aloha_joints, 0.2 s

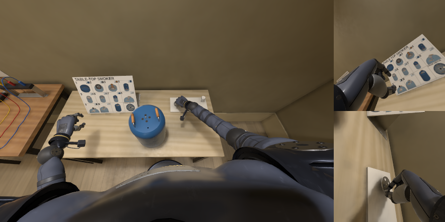R joints 21 23 -41 61 19 -17 -17, 600 -210 45, 38 -23 -89, 73 67 14, 0, tips 15 42 124, 16 54 125, 6 44 69, -10 40 61, -21 40 55. L joints -24 19 25 114 54 -29 -29, 458 407 261, 58 0 -82, -82 0 -58, 17, tips 16 -25 124, 15 -69 125, 7 -44 74, -10 -40 65, -21 -40 59. Torso joints 889. Base. Head -10 60. Camera 116 -11 823, 49 -9 -87, -17 -98 0
[-0.416, 0.330, 0.435, 1.984, 0.948, -0.498, -0.509, 0.17, 0.016, -0.025, 0.124, 0.015, -0.069, 0.125, 0.007, -0.044, 0.074, -0.010, -0.040, 0.065, -0.021, -0.040, 0.059, 0.364, 0.397, -0.712, 1.073, 0.339, -0.304, -0.293, 0.00, 0.015, 0.042, 0.124, 0.016, 0.054, 0.125, 0.006, 0.044, 0.069, -0.010, 0.040, 0.061, -0.021, 0.040, 0.055, 0.889, 0.000, 0.000, 0.000, -0.174, 1.048]

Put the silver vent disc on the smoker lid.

[-0.415, 0.330, 0.435, 1.983, 0.948, -0.498, -0.509, 0.17, 0.015, -0.024, 0.124, 0.015, -0.069, 0.125, 0.007, -0.044, 0.074, -0.010, -0.040, 0.065, -0.021, -0.040, 0.059, 0.350, 0.425, -0.691, 1.169, 0.330, -0.374, -0.278, 0.00, 0.018, 0.061, 0.115, 0.020, 0.035, 0.116, 0.006, 0.044, 0.067, -0.010, 0.040, 0.059, -0.021, 0.040, 0.053, 0.889, 0.000, 0.000, 0.000, -0.172, 1.045]
